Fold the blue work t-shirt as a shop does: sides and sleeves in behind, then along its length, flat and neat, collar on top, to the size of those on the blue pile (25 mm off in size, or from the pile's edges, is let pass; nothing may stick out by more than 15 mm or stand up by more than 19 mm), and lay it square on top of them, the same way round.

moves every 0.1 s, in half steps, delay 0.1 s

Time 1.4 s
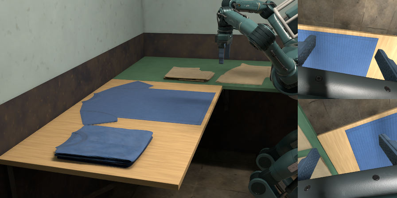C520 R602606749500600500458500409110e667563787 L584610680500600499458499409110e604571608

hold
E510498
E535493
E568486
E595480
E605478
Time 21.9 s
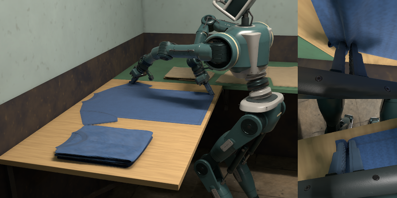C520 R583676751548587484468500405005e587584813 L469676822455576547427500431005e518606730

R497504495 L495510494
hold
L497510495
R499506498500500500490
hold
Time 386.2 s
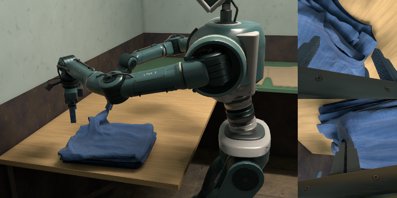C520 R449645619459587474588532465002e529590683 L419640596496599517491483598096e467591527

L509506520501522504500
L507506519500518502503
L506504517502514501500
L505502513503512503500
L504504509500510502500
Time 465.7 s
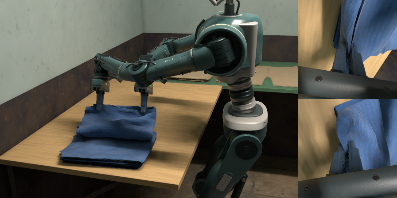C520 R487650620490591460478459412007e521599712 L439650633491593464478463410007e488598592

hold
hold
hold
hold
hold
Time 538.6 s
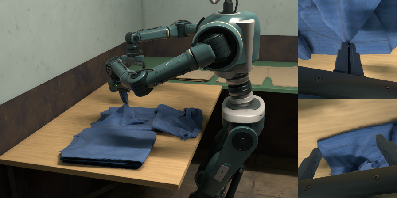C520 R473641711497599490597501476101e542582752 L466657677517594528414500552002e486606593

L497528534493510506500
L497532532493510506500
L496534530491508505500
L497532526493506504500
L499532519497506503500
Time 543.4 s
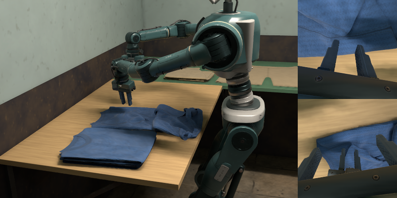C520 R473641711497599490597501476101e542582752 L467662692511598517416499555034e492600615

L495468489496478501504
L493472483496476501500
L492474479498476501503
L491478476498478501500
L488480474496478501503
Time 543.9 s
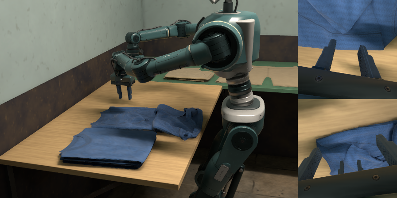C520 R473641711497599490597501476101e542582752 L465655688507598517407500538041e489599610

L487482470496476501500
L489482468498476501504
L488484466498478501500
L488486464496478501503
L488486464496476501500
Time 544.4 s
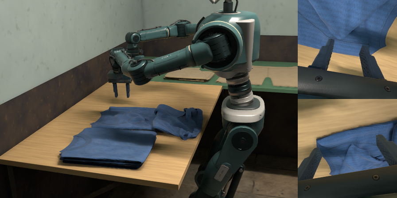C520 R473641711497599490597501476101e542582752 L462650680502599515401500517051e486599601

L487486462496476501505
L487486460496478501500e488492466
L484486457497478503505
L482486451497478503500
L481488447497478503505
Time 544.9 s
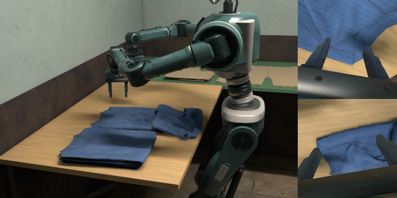C520 R473641711497599490597501476101e542582752 L458647669497599512400498495061e483598592

L483490447499478502500
L483492449499480502500
L485492454497482503500
L487494462497486503504
L490496472499490502500
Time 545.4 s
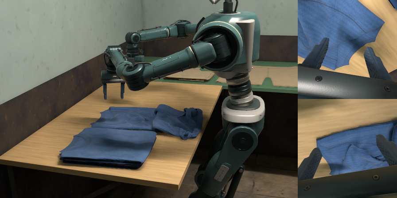C520 R473641711497599490597501476101e542582752 L453644656492599509403495477069e482598580

L492498477500492500500
L497500488500496500500
L499500496
hold
hold
R500504500 L500504500
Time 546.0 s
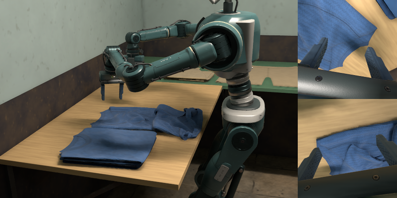C520 R473641711497599490597501476101e542582752 L452644652491599509404494473070e482598576

R500516500e500518500 L501516502e498510501
R500532500e500536500 L501534502e498528501
R500546500e500546500 L500546500e500544500
R500554500e499548498 L500554500e502548499
R500548500e499544498 L500548500e500544500
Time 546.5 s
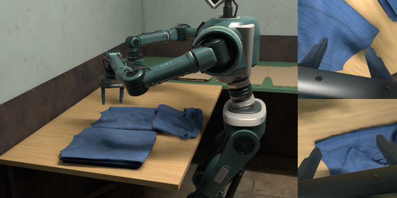C520 R473647711497599490597501476101e542589752 L452650652491599508404494473070e482604576

R500544500e500542500 L500544500e500542500
R500542500e500540500 L500540500e500542500
R501542502e500542500 L500540500e501542502
R501532502e500538500 L500534500e498538501
R500518500e500526500 L500520500e498526501
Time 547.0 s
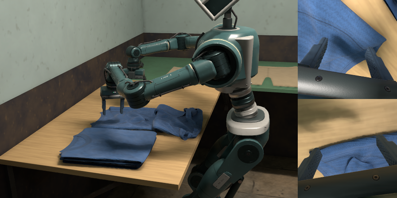C520 R473660711497599490597501476101e542600752 L452662652491599509404494473070e482615576

Le498510501
hold
hold
hold
R500502500500500500496 L500500500500500500497
R495502497501502502500 L498500499499502502500
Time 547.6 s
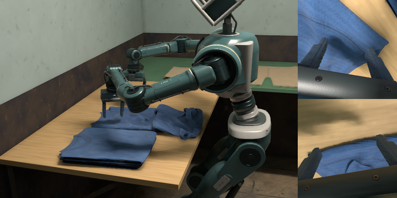C520 R473662711497599490597501476101e542604752 L452665652491599509404494473070e482619576

R490502494501502504488 L493500498499506504491
R485500492504500507500 L489500497500508508500
R480500489506500513488 L486500496499510511492
R475500486506500515500 L483500492498514515500
R473502485507500517485 L483502492498516515491
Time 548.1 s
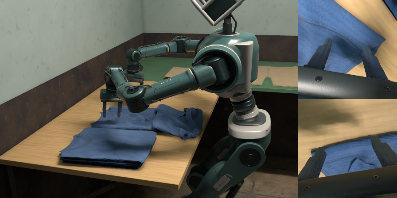C520 R469662709490599493597508475077e541604751 L449665651485599509403487480052e481618575

R471504485507500517500 L482502495498516515500
R471504487505502517485 L484502494499516517491
R471504487505502517500 L484502494499516517500
R473504487507500517485 L484504494498518515491
R474506489507500517500 L485502498500518515500
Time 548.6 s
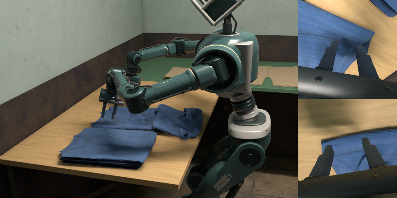C520 R462663706476597498594523475053e539605749 L445665650473596510404474493035e482618572

R474508491507500517485 L486504496501516516492
R474508491507500519500 L487504498499516517500
R475510493505500519486 L487506498499516517494
R477518492505500517500 L487514498497514518500
R477528492505500517489e496510495 L489522497496514516496
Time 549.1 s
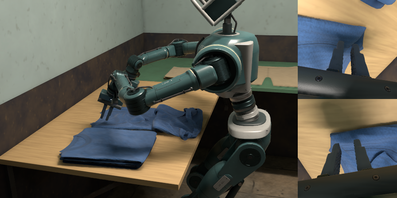C520 R455665703460592504589540477020e537607747 L441666649461591515409459508012e482618568

R480534495504500515500e496514493 L491526498496514516500
R482532497504500513500 L493526498498512513500
R489526497501500510500 L494522500499508511500
R493520498500500506500 L496516499498504507500
L498508501499502502500
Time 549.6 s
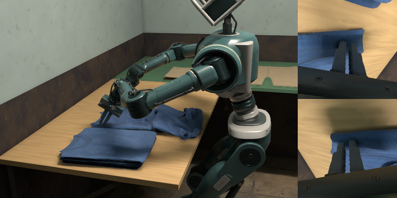C520 R450673701448585507583552479009e536612745 L439673649450585518417448520007e484621565

R500504500501500502503
R500500500500500500503
R500500500500500500496
hold
hold
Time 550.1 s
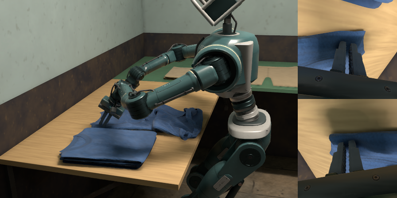C520 R450674701448585507582553479006e536612745 L439673649450585517418447520007e484621565

hold
R500502500 L500502500
L500504500
R500504500
R500504500 L500504500
R500504500 L500506500
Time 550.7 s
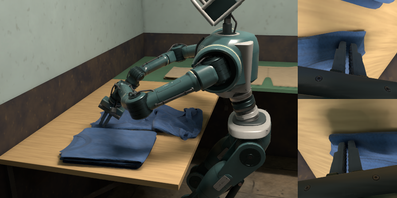C520 R450675701447585507582553479006e536613745 L439674649450585517418447520007e484621565

R500504500
L500504500
L500506500
R500504500
hold
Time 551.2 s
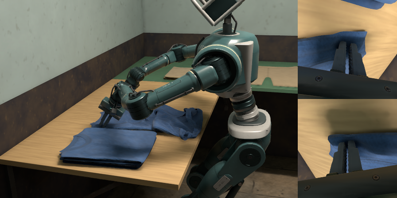C520 R450675701447585507582553479005e536613745 L439675649450585518418447520007e484622566

R498502501
R497502503 L496504501
R492504502 L492504500500500500500
R488504503 L488504501
R485502504 L484504502
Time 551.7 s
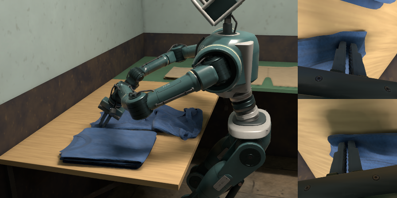C520 R449675702447585507582553479005e536613745 L438675649450585518418447520007e484622566

R481502505 L483504505
R479504506 L479504506
R477504507 L476504505
R476502505 L474504505
R474502505 L474504505
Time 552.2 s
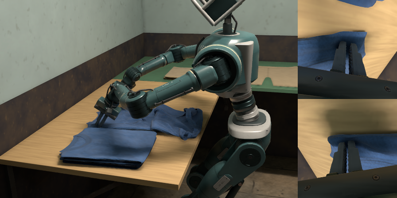C520 R444675703447585507582553479005e534613743 L433675650450585518418447520007e483621568

R473504508 L474504505
R475504507 L474504505
R474504505 L475504507
R474504505 L474504505
R475504507 L474504505
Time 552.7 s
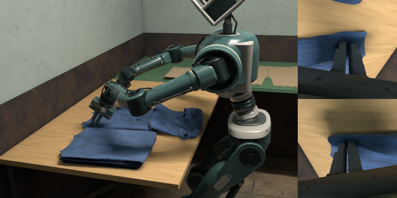C520 R437676705447585507582553479005e530613739 L426675652450585518418447520007e483621572

R475504507 L474504505
R475504507 L475506507
R475504507 L475506507
R475504507 L474504505
R475504507 L474504505
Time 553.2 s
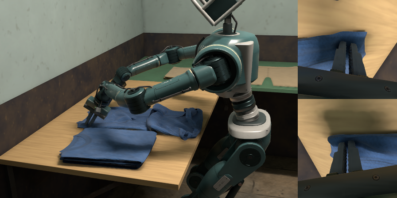C520 R431676706447585507582553479005e527613735 L420675653450585517418447520007e482620577

R474504505 L474506505
R474504505 L474506505
R473504508 L474504505
R473504508 L475504507
R475504507 L474506505
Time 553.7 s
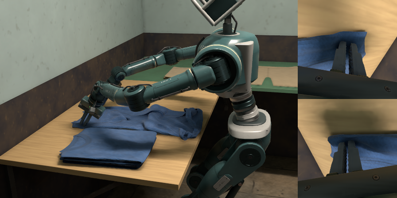C520 R425676708447585507582553479005e524614730 L414675655450585517418447520007e482619582

R475504507502500499500 L476506505
R476504505 L476504505
R478504504 L478504504
R481504505 L480506504
R483504505 L485506504
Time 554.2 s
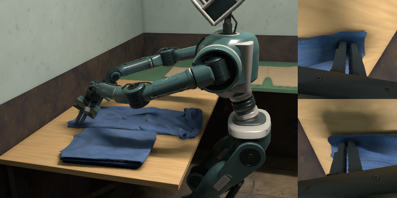C520 R420676709448585508582553479005e520614724 L408675656449585517418447520007e482618587

R487504504 L487504504
R488504503 L490506503
L492506502
R496504501
hold
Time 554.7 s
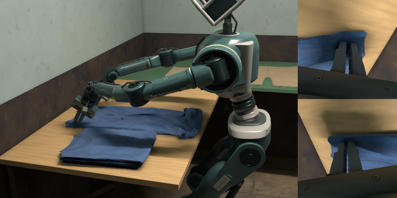C520 R418676710448585508582553479005e519614721 L406675657449585517418447520007e482618590

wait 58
R498502501500500500504 L498504499500500500505
R498496501 L499498498499500498500
R500490500499500496505 L502492499499500496500
R500478500 L500480500500500494500
R502466499498500494509 L500468500500500494510
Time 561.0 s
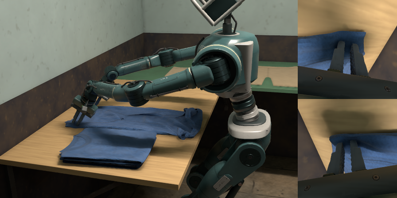C520 R417675710449585508583552479013e519613721 L406674657450585517417448521012e482617590

R504458499498500492500 L502458499497502490500
R504456499497500488513 L506456500497502488514
R507456494496500487500 L509456502496500487500
R512458490497500482516 L513462502495500483516
R515462487497500482500 L519464507495500481500
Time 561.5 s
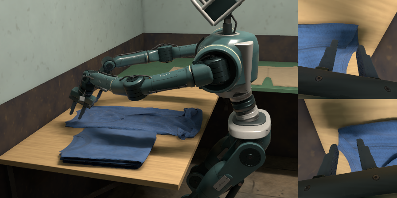C520 R419664709456590505587544478035e517607721 L407664657459590515413456522035e481611592

R516464483497500482515 L525466507495498483515
R521470479497502482500 L527470509495498483500
R523472479497502482515 L529474506495500483515
R525480478497500482500 L531482508495500483500
R525484478497500482515 L531486506495500483514
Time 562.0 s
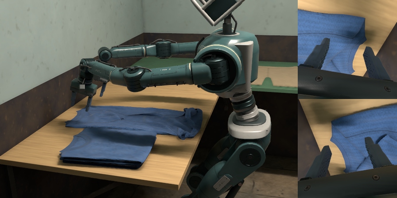C520 R424654704473596503593527476071e514600715 L415654659475596510406474524070e481604600

R527490478497500482500 L533490507495500483500
R529494479499500482513 L535494505493500483513
R533496478499500482500 L537496504493500483500
R535496476499502482509 L537496504493500483510
R533498478498502484500 L534496503494498485500
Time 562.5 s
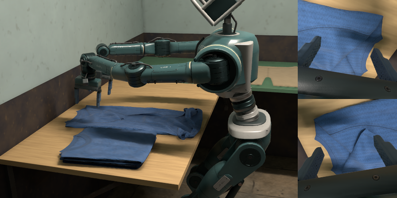C520 R432652698490599501597510476097e512598711 L424652660491599505404490525097e482602605

R530500481498500486504 L530498502494500487504
R523500487499500490500 L523500502495500491500
R516500489500500492500 L517500501496500495500
R509500495 L510500499499500496500
hold
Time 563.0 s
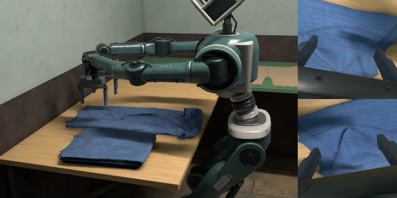C520 R439652694500600500597500475104e512599711 L430652660500600500403500524104e483602606

L500502500
hold
hold
hold
R506500498 L506500498
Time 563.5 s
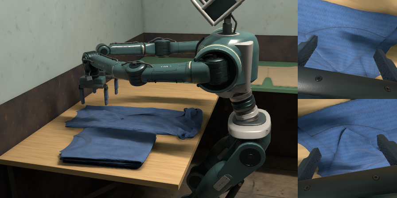C520 R439652694500600500597500475104e512599711 L430652660500600500403500524104e483602606

R515500496e507496525 L514498498
R525500493e515502537 L523498493
R531500493e518504543 L531498491
R535500492e518508541 L535500490498500501500e492512457
R535500492 L535500492
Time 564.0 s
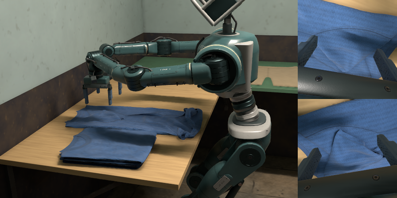C520 R445651692500600500597500475104e516600721 L437652659500600500403500524104e481605597

R535500490 L535498492
R535500490 L535500492
R535500490 L533500493
R533500493500498500500 L531498493
R527498494 L527498494
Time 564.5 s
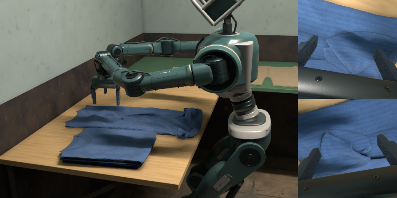C520 R455651690500600500597500476104e520602728 L446651657500600500403500524104e480608590

R519500495 L519500495
R510500497 L510500497
hold
R500500500
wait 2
R501500496498504501500 L503498495
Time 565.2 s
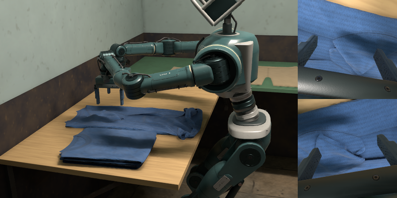C520 R457651689500600500597500476104e521602730 L449651656500600500403500524104e480609588

R502500491498508501496 L506498490500500500497
R502500487500512500500 L510498483502500499500
R501502483500516500496 L512498478
R503502480500520500500 L515496473504498499500
R504502478500522500496 L519496472
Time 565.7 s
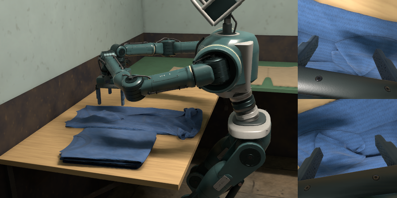C520 R458651686500600500594500466097e520603729 L451650652500600501403500524101e479611582

R505502474500526500500 L518494470504500499500
R504504470500530500495e492498488 L518494468504500499496e501500458
R504504470500532500500 L518494468502500499500e500490456
R504506472500532500495 L518494468502500499494e501486454
R504508472500532500500 L518494470504500499500e504492455
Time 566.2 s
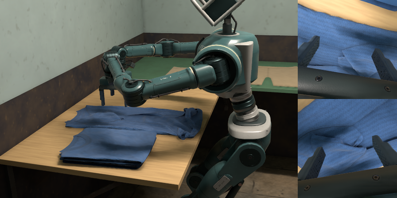C520 R459652679500600500582500442084e519603725 L456649643500600504403499524095e480610570

R504508472498532501495 L518496470504500499500e506498457
R503508474498532501500 L518494470504500499500
R504508476500532500496 L518494468504500499497
R504510476500532500500 L518494468
R504510478500532500495 L518496470501500498500
